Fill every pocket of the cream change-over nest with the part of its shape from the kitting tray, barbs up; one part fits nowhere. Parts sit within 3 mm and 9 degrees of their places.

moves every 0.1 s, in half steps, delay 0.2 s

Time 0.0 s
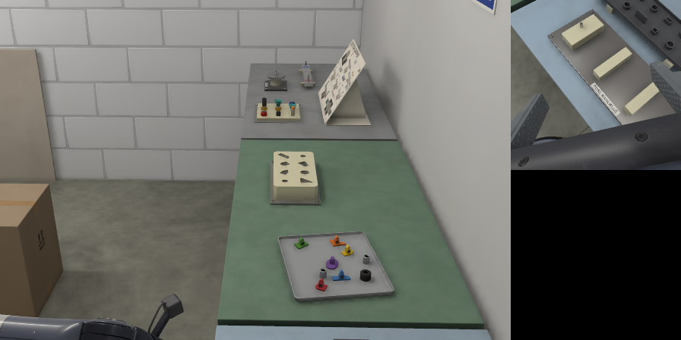C525 R478683444552568552584473453110e368651439

hold
R500498500
R500490500e500490500
R501480501e500478500
R501470501e500468500
R500462500e500462500
R500452500e500458500
R499446501e500458500
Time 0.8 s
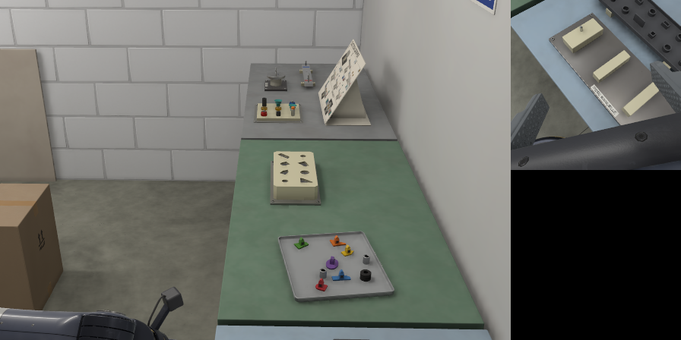C525 R479679444552568553584473453110e368646439

R499454501e500460500
R501458501e500460500
R501460501e500460500
R500462500e500460500
R499462501e500460500
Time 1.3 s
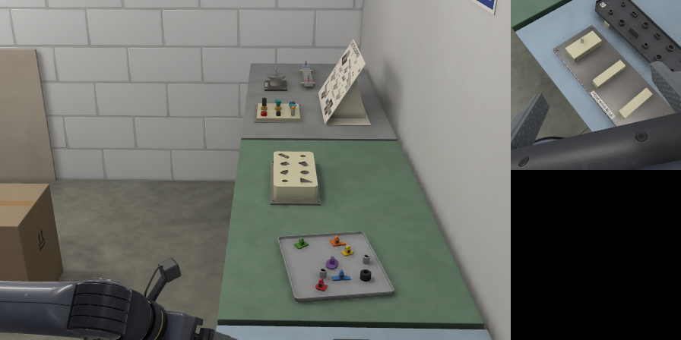C525 R478666444552568552584473452110e369635439

R500458500e500460500
R501460501e500460500
R501464501e500460500
R499460501e500460500
R500460500e500460500
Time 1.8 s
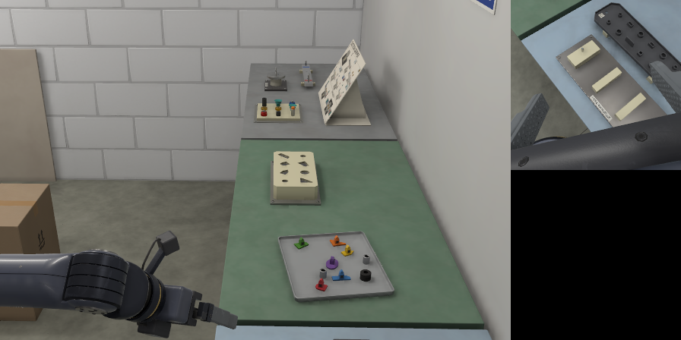C525 R479655444552568552584473452110e369624439

R500460500e500460500
R501460501e500460500
R501458501e500460500
R500460500e500460500
R499460501e500460500
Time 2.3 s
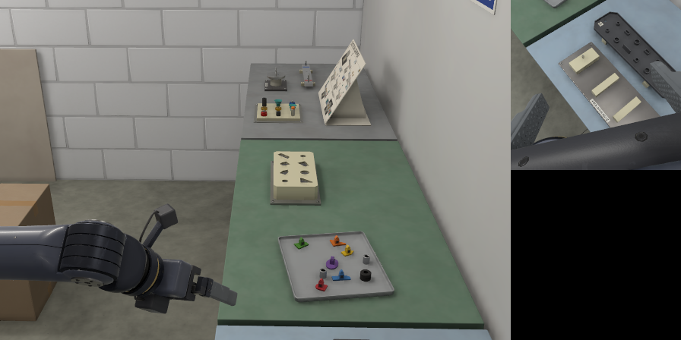C525 R479644444552568552584473452110e369613439

R499460501e500460500
R500460500e500460500
R501462501e500460500
R501464501e500460500
R500470500e500460500
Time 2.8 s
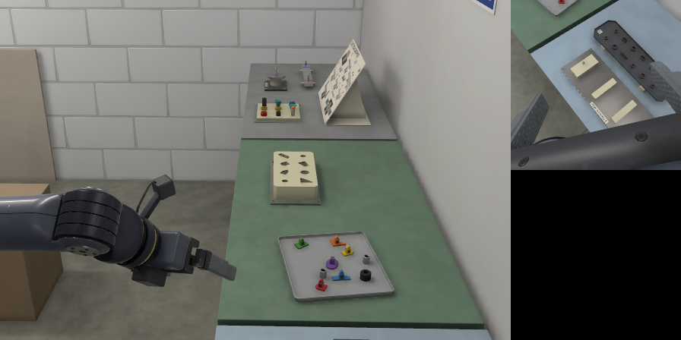C525 R478633444552568552584473453110e368602439

R500478500e499466501
R501488501e499482501
hold
R499498501
hold
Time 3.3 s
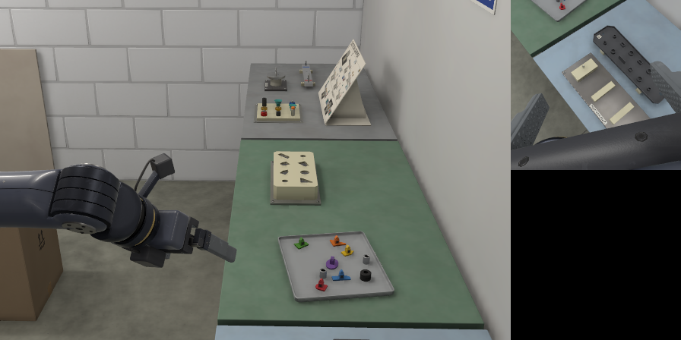C525 R479626444552568552584473452110e368593439

hold
hold
B501501499
B503503496
B507505492
B511508487
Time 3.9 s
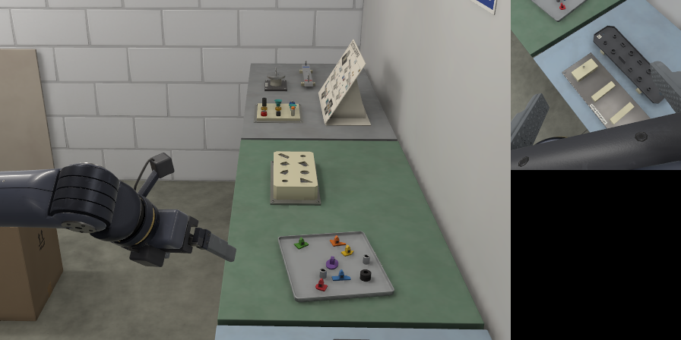C525 R478626444552568552584473452110e368593439

B515511483
B519514479
B523516474
B527518470
B530521466
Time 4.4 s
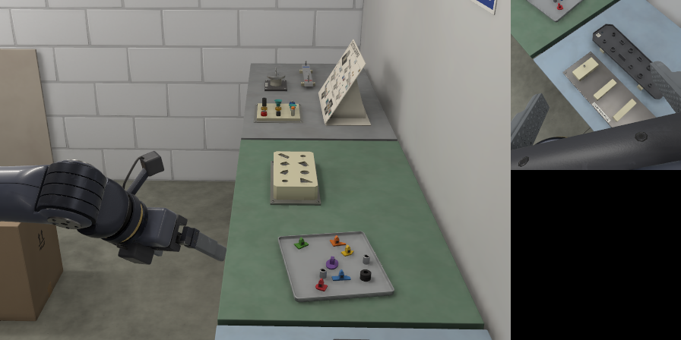C525 R475626445554568550581473448110e364593446

B533524462
B536525459
B540527456
B543529452
B545531449
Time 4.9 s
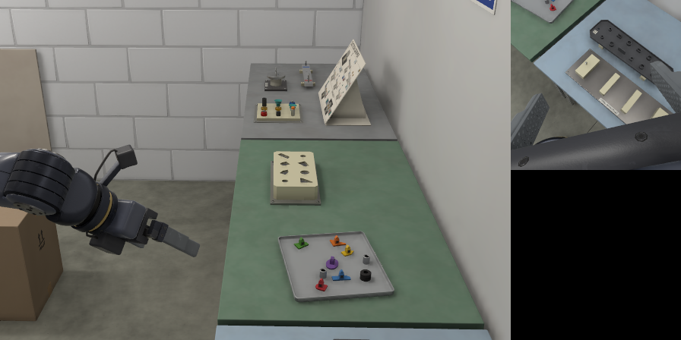C525 R465626450561568542573473437110e356593466

B548533446
R502500501 B551535443
B553536441
B555536439
B556537437
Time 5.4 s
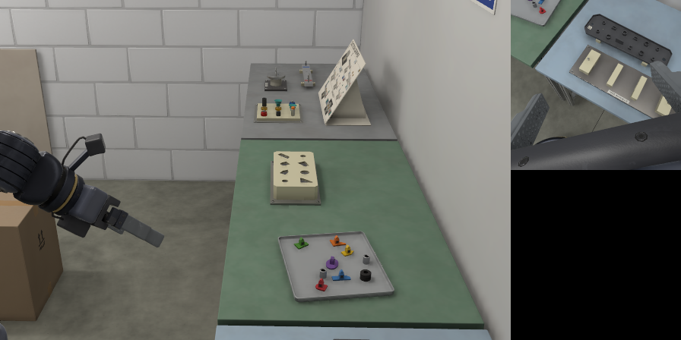C525 R453626459568568529559473424110e350593496

B559539435
B560540434
B560540433
B560539433
B561540432
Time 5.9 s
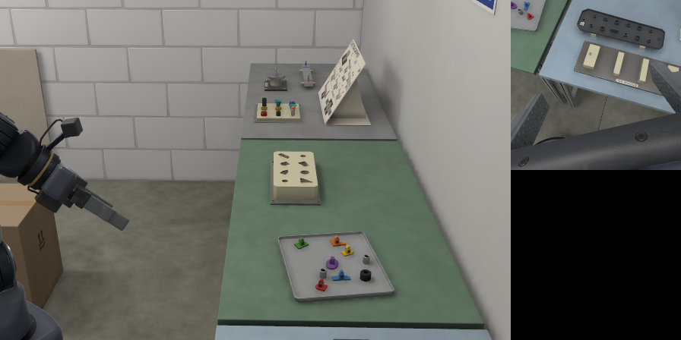C525 R442626473573568512539473412110e350593534

B562541431
B562541431
B561540432
B560540433
B560539434
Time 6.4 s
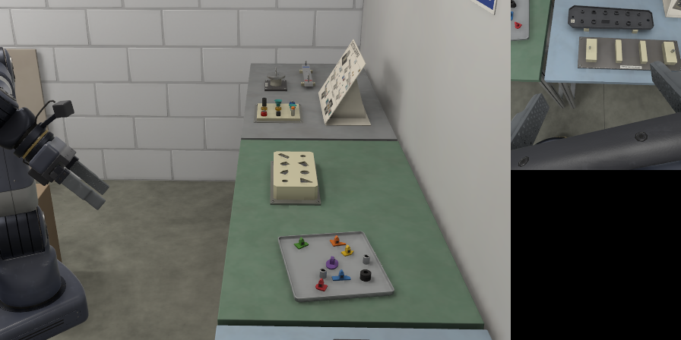C525 R433625491573568492515473405110e361593574

B559539435
B557538436
B556537437
B553535441
B552535442
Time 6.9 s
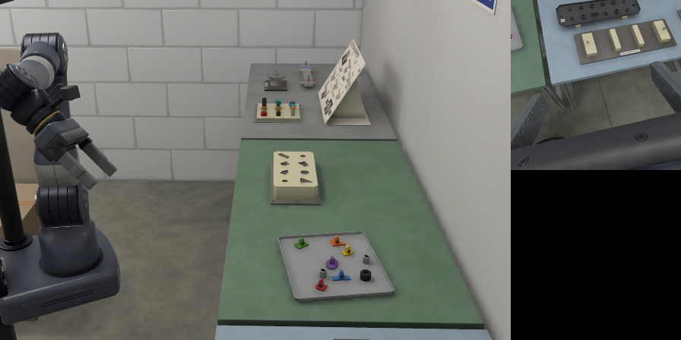C525 R429626509569568474490473404110e381593608

B549533445
B547532448
B544530451
B540528454
B537526457
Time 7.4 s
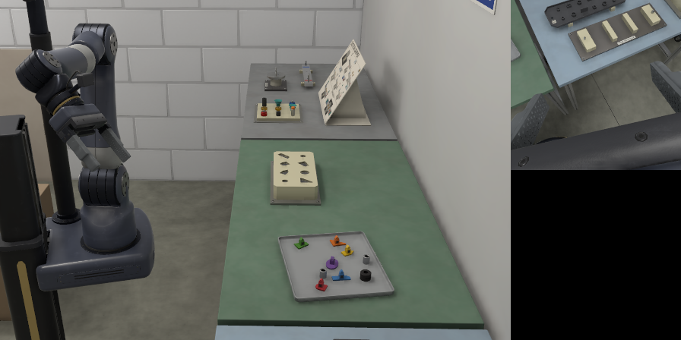C525 R431626526561568459469473409110e404593633

B535524461
B532522465
B527520469
B524518472
B521515476
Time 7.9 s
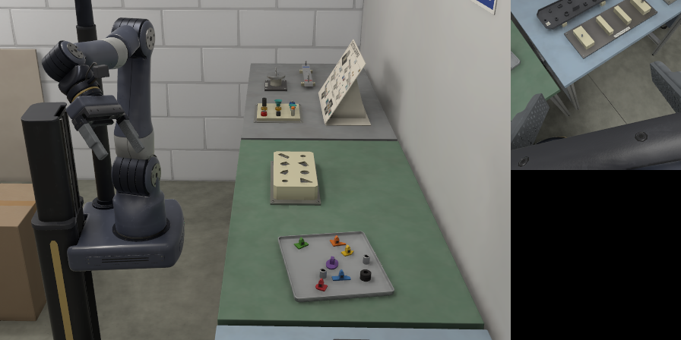C525 R434626537554568450455473415110e424593647

B517512481
B513509485
B509507489
B505504494
hold
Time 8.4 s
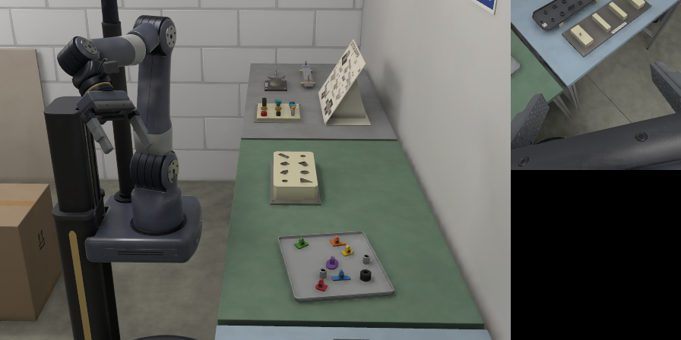C525 R436626543550568446448473419110e436593653

hold
hold
hold
hold
E512505
E537516
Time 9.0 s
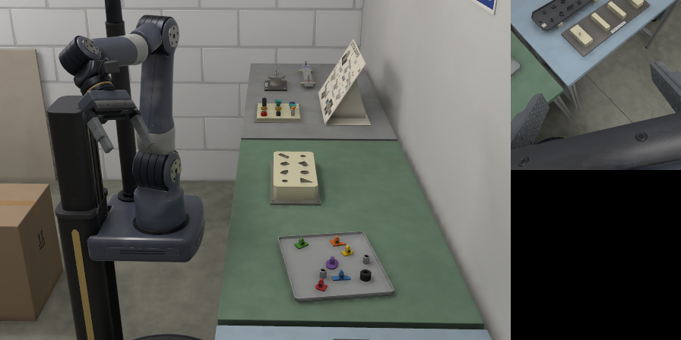C525 R436626544549568445447473419110e437593654

E571531
E601543
E619551
E620552
E604545
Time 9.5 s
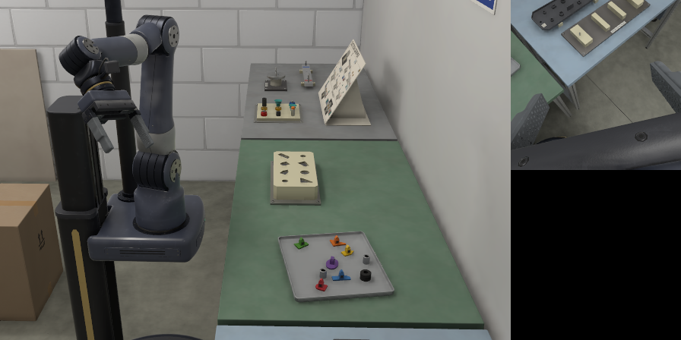C525 R436626544549568445447473419110e437593654

E574532
hold
hold
hold
hold
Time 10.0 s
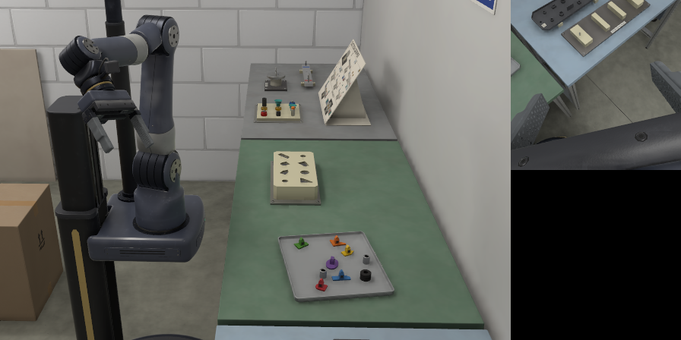C525 R436626544549568445447473419110e437593654

hold
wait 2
R512506496502498500500
R528512492504496500500
R550520489504492498500
R568528487506488498500
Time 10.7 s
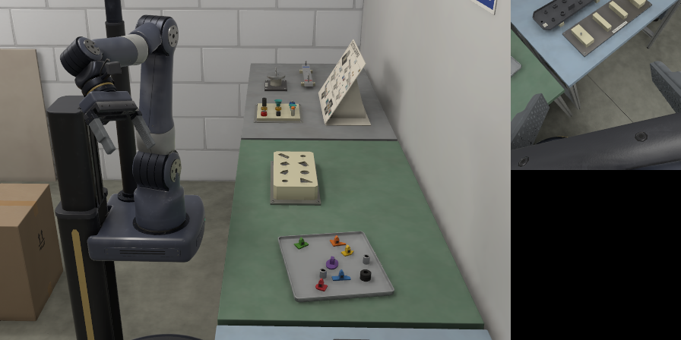C525 R438626543550568446448474419110e437593654

R582536487510486498500
R594540490510484498500
R598540496510484498500
R598540502508484500500
R598540508508484500500
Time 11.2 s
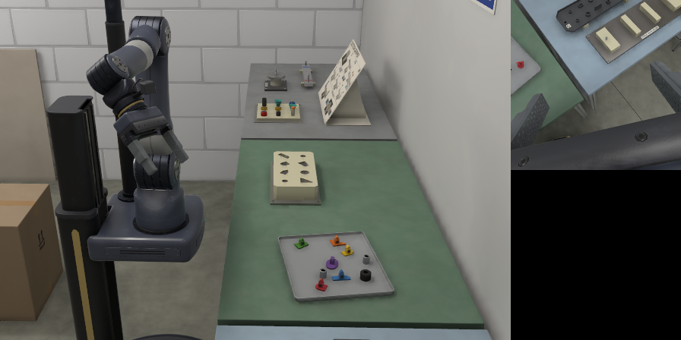C525 R459636540557571458458481411110e433592649

R596540516508484500500
R596540522508484500500
R594538526508484502500
R593540532508484502500
R591540537508484502500
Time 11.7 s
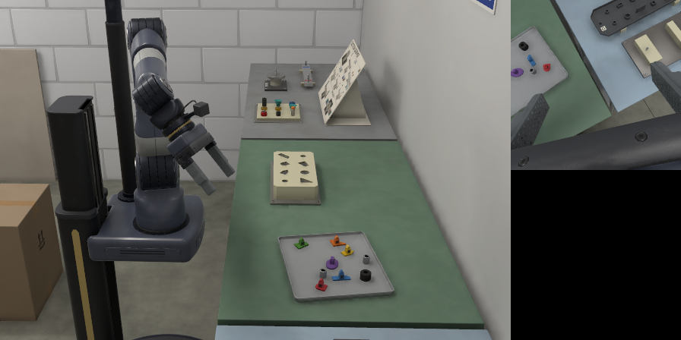C525 R485647543561574473472488405110e432592641

R587538543506484502500
R585538547506484504500
R583538553506484504500
R579538557504486504500
R575538561504486504500
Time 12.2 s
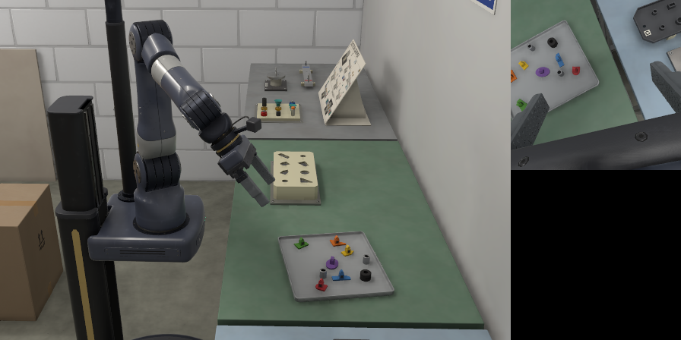C525 R510658554562578487487494401110e436592634

R573538565506484504500
R567538569504484504500
R563536573504484504500
R555532569504486504500
R547528559502488502500
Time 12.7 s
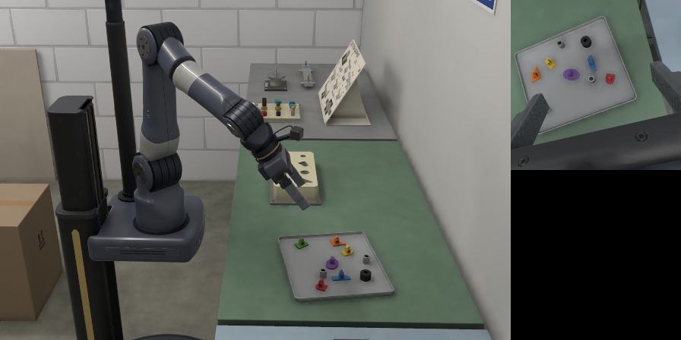C525 R531669571559581499502498400110e442593630

R531522544502492502500
R518512530502494502500
R508504514
hold
hold
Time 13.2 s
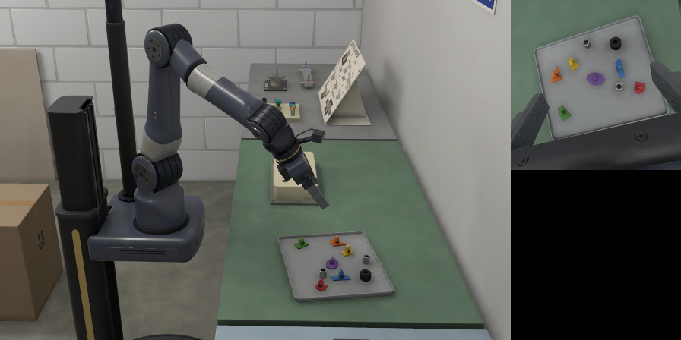C525 R541675584557582506510500401110e447594629

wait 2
R498510498500500500481
R498526498500502500461
R500546494
R500562492502504500460
R496578488502506502464
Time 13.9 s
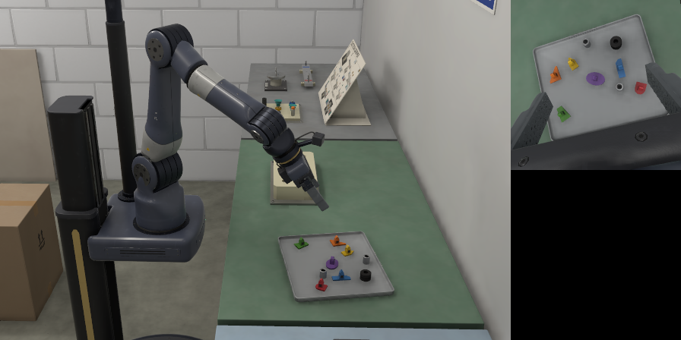C525 R541678584557582506510500400097e448594628

R494590486502506504460
R494594486500506504462
R494594486498506504500
R494582488496506504500
R494570490498506506500
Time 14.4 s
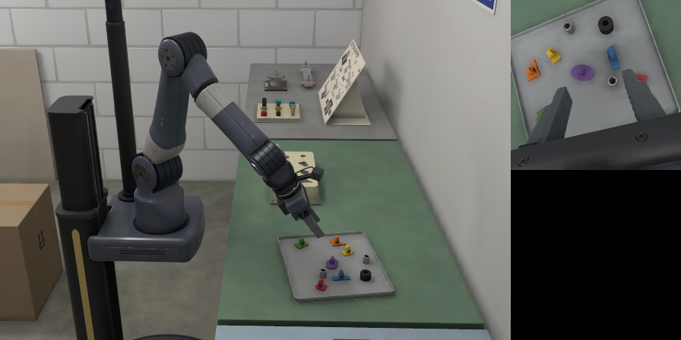C525 R540700580555583504505502400052e458598620

R494550494498504504500
R496532496498502502500
R496514498
R498504500
hold
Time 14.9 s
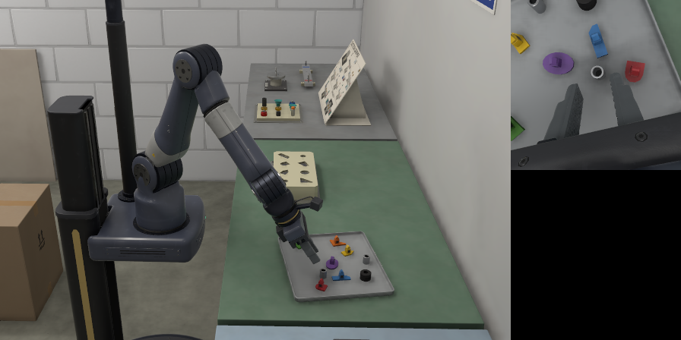C525 R539717578552585501501500400032e466603613

hold
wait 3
R500496500
hold
hold
hold
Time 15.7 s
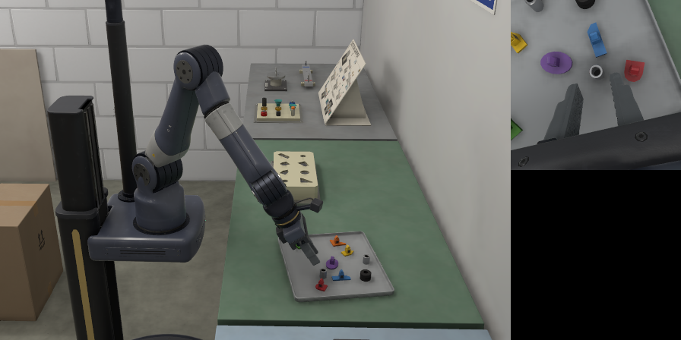C525 R539717578552585501501500400032e466603613

R506508502
R514516502
R524526500
R530534500
R522534502
R512528502
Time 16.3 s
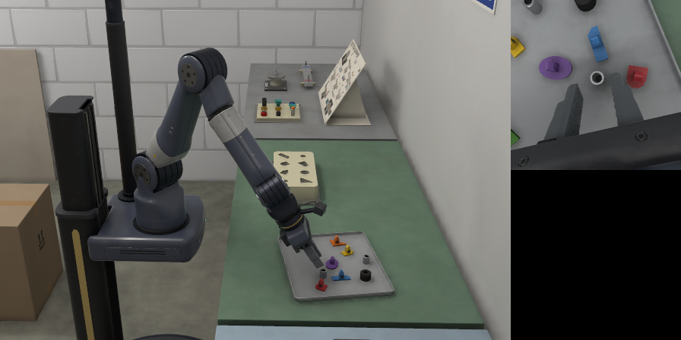C525 R542721578552586501501500400032e470606611

R504518500
R500510500
hold
hold
hold
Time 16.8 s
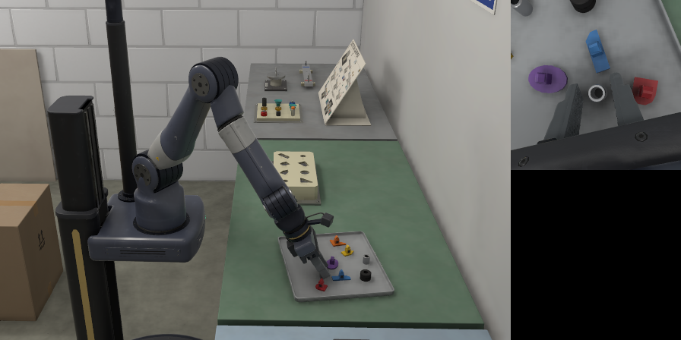C525 R546728578552586501501500400032e476610608

R500498502500500500468
hold
hold
hold
R498500500
hold
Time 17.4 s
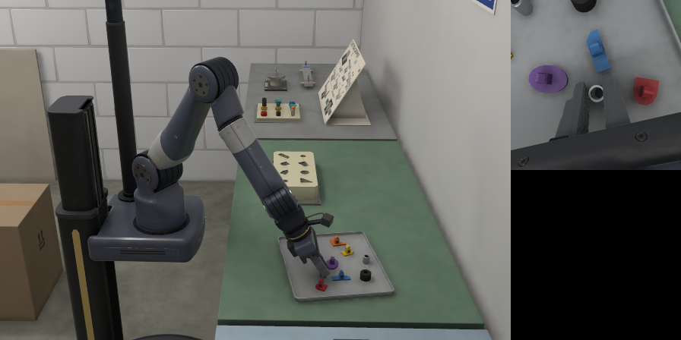C525 R546728578552586501501500400016e476610608

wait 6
R498492500
R498480500
R500458500496504494500
R502440502494508490500
R500420508492512484500
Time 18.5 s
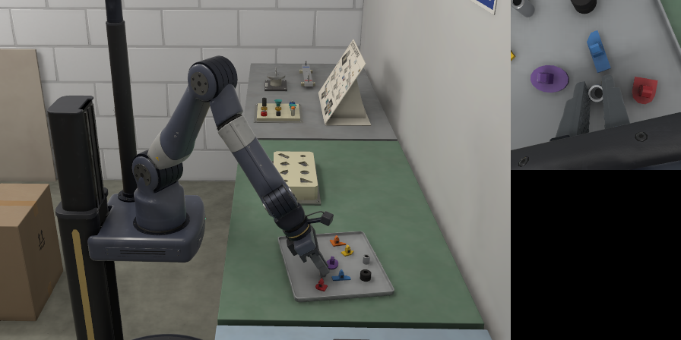C525 R546726578552586501501500400016e474609609

R498410514488516478500
R490406526486518476500
R485410540486518476500
R479414552486518476500
R473422564488516480500
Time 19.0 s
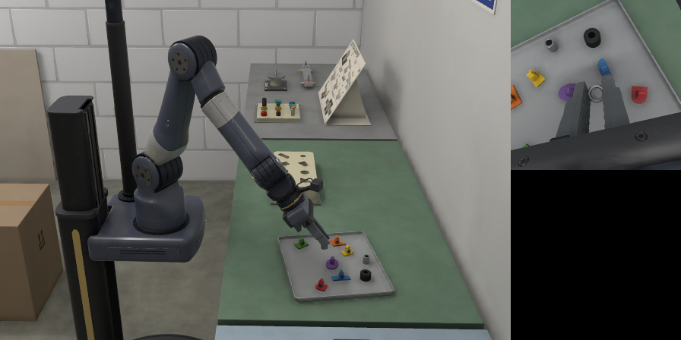C525 R546704582564575485488491401016e460598622

R467434573492512484500
R467442579494508484500
R465450587496504488500
R465458591498502492500
R472466592500500496500
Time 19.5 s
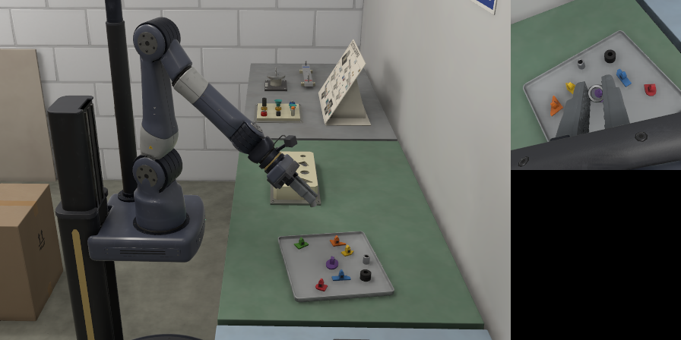C525 R538684600574560469472485405016e436592640

R480474594504498498500
R488480600506494502500
R490484604508492508500
R484488608510490512500
R476490608512488514500
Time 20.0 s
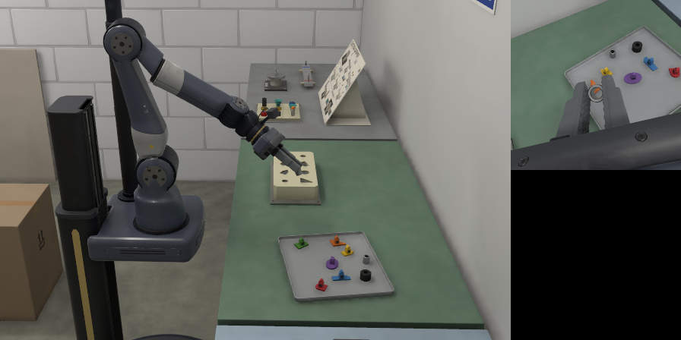C525 R531675627576557469471487405016e418593640

R468494607512488516500
R460498601510486520500
R448498599510484524500
R440498593512484526500
R437500579510484526500
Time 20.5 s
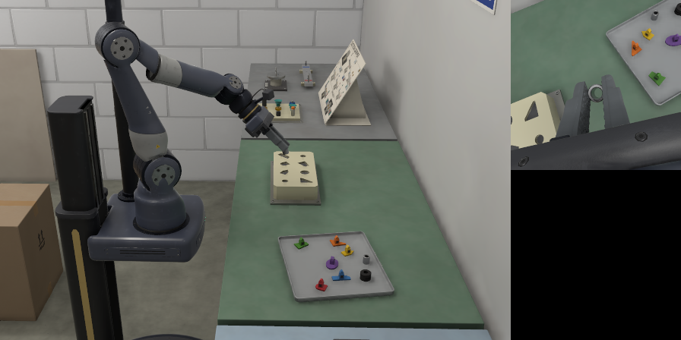C525 R523673656570570483483493402016e415594632

R439502567508486524500
R455500547506490518500
R470500528504492514500
R486500514
hold
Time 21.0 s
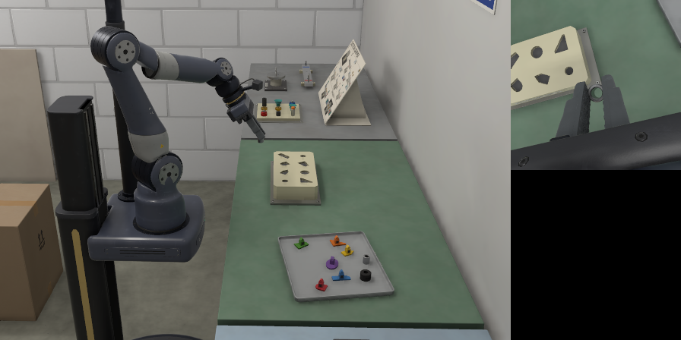C525 R506673676554584497496499400016e415595626

hold
hold
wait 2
R504498498
hold
hold
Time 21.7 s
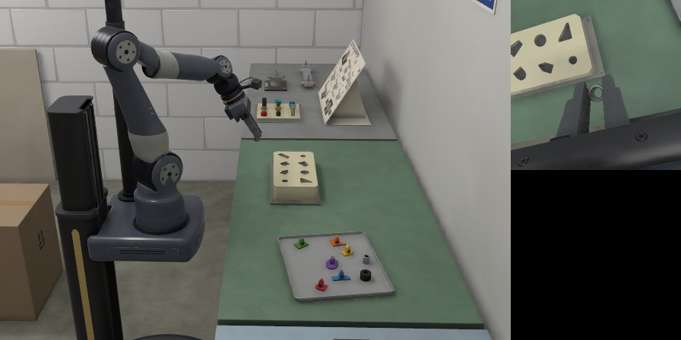C525 R505673678552586499498500400016e415595626

hold
R510506504
R520516512
R536528521498502498500
R548540529498502496500
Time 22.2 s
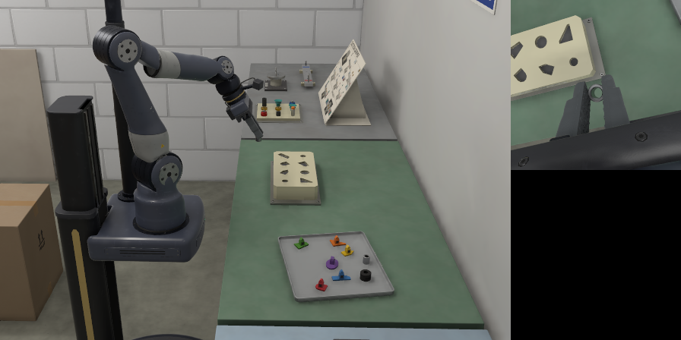C525 R506674679552586499498500400016e416594627

R557554535
R559566537500500496500
R555574535
R546580529502498500500
R532580521
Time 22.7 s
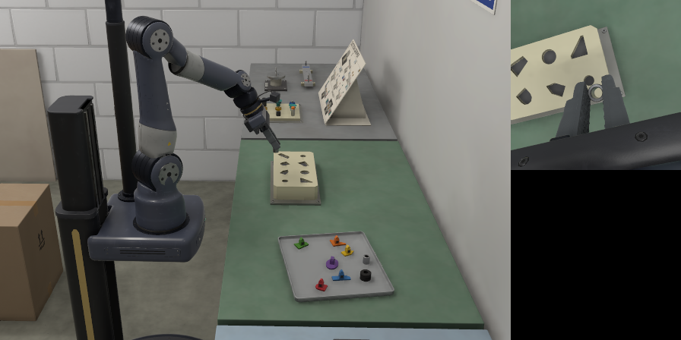C525 R521689688554584497497498400016e434592642

R520576514502498502500
R510562506
R502546502502500502500
R498528500
R498516498
